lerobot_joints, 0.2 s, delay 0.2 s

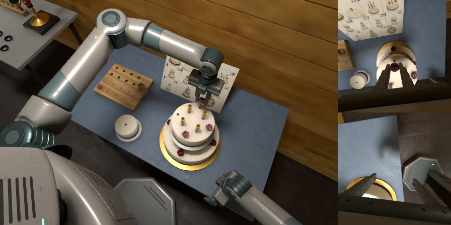R joints 88 53 -124 129 -114 55 -8, 425 -240 151, 0 15 -99, -100 1 0, 128. L joints 98 19 -101 91 97 -81 86, 630 44 345, 1 0 -100, 26 -97 0, 30. Torso joints 784. Base. Camera 231 -172 1116, 30 33 -90, 69 -72 -3
{"right_j1.pos": 87.8, "right_j2.pos": 53.0, "right_j3.pos": -124.0, "right_j4.pos": 128.6, "right_j5.pos": -114.3, "right_j6.pos": 55.5, "right_j7.pos": -8.2, "right_grip.pos": 100, "left_j1.pos": 98.2, "left_j2.pos": 19.1, "left_j3.pos": -101.2, "left_j4.pos": 91.1, "left_j5.pos": 97.2, "left_j6.pos": -81.3, "left_j7.pos": 85.8, "left_grip.pos": 23, "t1.pos": 784.4, "forward.pos": 0.0, "left.pos": 0.0, "turn_left.pos": 0.0}

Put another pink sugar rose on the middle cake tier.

{"right_j1.pos": 87.8, "right_j2.pos": 53.0, "right_j3.pos": -124.0, "right_j4.pos": 128.6, "right_j5.pos": -114.3, "right_j6.pos": 55.5, "right_j7.pos": -8.2, "right_grip.pos": 100, "left_j1.pos": 96.7, "left_j2.pos": 19.1, "left_j3.pos": -101.8, "left_j4.pos": 90.9, "left_j5.pos": 95.7, "left_j6.pos": -80.2, "left_j7.pos": 85.8, "left_grip.pos": 20, "t1.pos": 784.4, "forward.pos": 0.0, "left.pos": -0.1, "turn_left.pos": 0.0}
